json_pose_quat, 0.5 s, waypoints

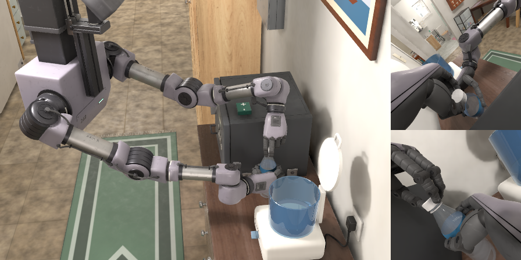R 690 151 122, -7 97 -23, 100 7 0, 48, tips 14 12 124, 23 74 125, 5 76 125, -14 78 122, -34 75 109. L 688 144 207, 0 0 -100, -16 99 0, 27, tips 15 -24 124, 22 -67 126, 5 -64 125, -12 -43 56, -28 -40 51. Base. Camera 961 -1220 1263, -31 76 -57, 94 34 -5
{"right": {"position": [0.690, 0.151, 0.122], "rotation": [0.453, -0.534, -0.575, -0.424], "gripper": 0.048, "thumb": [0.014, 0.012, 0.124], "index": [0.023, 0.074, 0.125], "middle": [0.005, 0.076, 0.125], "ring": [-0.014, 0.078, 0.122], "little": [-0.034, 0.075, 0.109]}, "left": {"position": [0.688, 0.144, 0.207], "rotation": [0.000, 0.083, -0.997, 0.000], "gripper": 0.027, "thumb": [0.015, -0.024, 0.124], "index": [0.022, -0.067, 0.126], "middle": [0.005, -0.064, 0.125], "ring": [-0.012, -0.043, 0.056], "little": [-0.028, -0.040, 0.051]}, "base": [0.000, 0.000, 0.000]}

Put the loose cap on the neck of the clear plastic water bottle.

{"right": {"rotation": [0.454, -0.534, -0.574, -0.423], "gripper": 0.033, "thumb": [0.019, 0.058, 0.109], "index": [0.022, 0.053, 0.119], "middle": [0.005, 0.063, 0.121], "ring": [-0.014, 0.072, 0.121], "little": [-0.040, 0.071, 0.109]}, "left": {"position": [0.687, 0.144, 0.207], "rotation": [0.001, 0.082, -0.997, -0.001], "gripper": 0.045, "thumb": [0.015, -0.017, 0.124], "index": [0.023, -0.076, 0.125], "middle": [0.005, -0.079, 0.124], "ring": [-0.012, -0.039, 0.063], "little": [-0.028, -0.039, 0.055]}}
